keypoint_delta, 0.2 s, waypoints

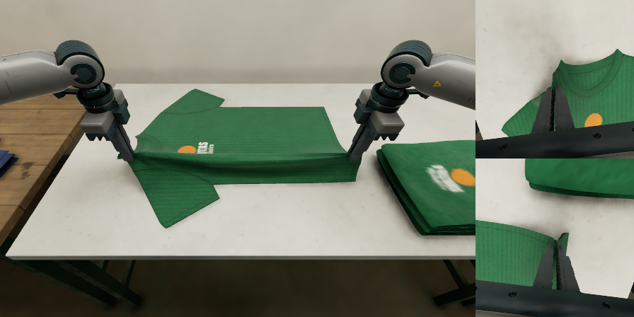R 319 471 436, 0 100 3, -1 3 -100, 7. L -300 471 434, 0 100 2, 0 -2 100, 4. Base. Head 0 48. Camera 560, 0 75 67, 100 0 0

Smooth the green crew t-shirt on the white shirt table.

R500462499500499501500500510 L499463499500500501500500510 B500500500
